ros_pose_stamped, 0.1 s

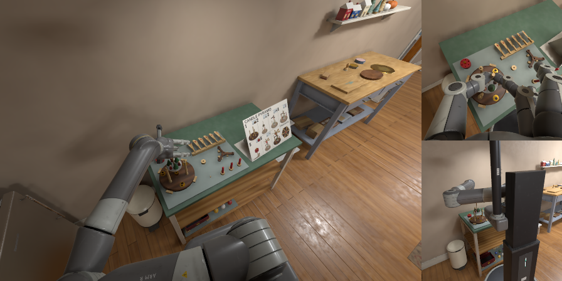R 617 128 286, 58 -29 -76, -39 -92 5, 2, tips 0 -14 176, 30 96 176, 0 12 178, -30 96 176. Base. Camera 15 129 954, 64 -24 -73, -35 -94 0
pose: {position: {x: 0.6169, y: 0.1277, z: 0.2857}, orientation: {x: 0.921, y: -0.181, z: 0.332, w: 0.092}}
gripper: {position: 0.0022}
thumb: {thumb_x: 0.0000, thumb_y: -0.0138, thumb_z: 0.1756}
index: {index_x: 0.0303, index_y: 0.0958, index_z: 0.1756}
middle: {middle_x: 0.0000, middle_y: 0.0117, middle_z: 0.1777}
ring: {ring_x: -0.0303, ring_y: 0.0957, ring_z: 0.1756}
base: {forward: 0.0000, left: 0.0000, turn_left: 0.000}

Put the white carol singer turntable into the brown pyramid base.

pose: {position: {x: 0.6166, y: 0.1271, z: 0.2506}, orientation: {x: 0.922, y: -0.180, z: 0.332, w: 0.090}}
gripper: {position: 0.0000}
thumb: {thumb_x: 0.0000, thumb_y: -0.0033, thumb_z: 0.1714}
index: {index_x: 0.0303, index_y: 0.0954, index_z: 0.1758}
middle: {middle_x: 0.0000, middle_y: -0.0052, middle_z: 0.1706}
ring: {ring_x: -0.0303, ring_y: 0.0954, ring_z: 0.1758}
base: {forward: 0.0001, left: 0.0000, turn_left: 0.000}
